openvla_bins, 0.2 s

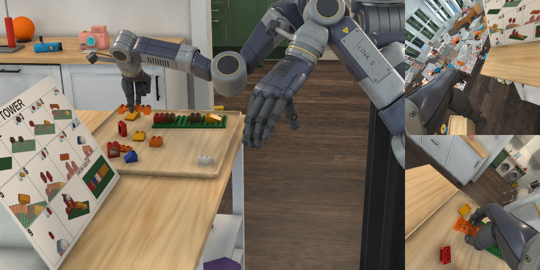R -208 -87 1776, 3 94 35, 11 -35 93, 25, tips 15 26 124, 24 67 125, 6 66 125, -9 40 59, -21 39 53. L 128 -7 1089, 3 94 35, 78 -24 57, 96, tips 15 12 123, 21 -106 124, 4 -106 125, -13 -107 122, -28 -104 102. Base. Camera 617, -4 -93 -36

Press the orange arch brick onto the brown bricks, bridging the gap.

166 117 132 128 128 128 29 128 128 128 128 128 128 128 128 128 127 129 127 128 129 127 128 128 128 128 128 128 255 128 128 128 128 128 128 128 128 128 128 128 128 128 128 128 128 128 128
